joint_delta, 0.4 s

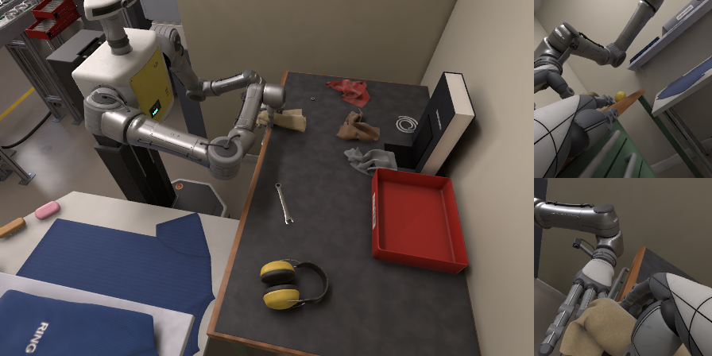R joints 76 23 -72 101 81 -54 3, 526 179 937, -8 0 -100, 1 100 0, 72, tips 11 7 134, 25 95 135, 7 95 135, -11 95 132. L joints -4 26 7 121 97 -78 -58, 451 193 842, 15 -62 -77, -19 75 -64, 38, tips 31 -105 101, 29 -152 108, 5 -165 110, -19 -157 105. Torso joints 717. Base. Camera 727 -835 1820, -14 61 -78, 98 21 -1

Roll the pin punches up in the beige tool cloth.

R501499500494503499495499t500500500i500500500m500499501r500500500 L505504504508504501512501t500501500i500497496m500500500r500499499 B500500500
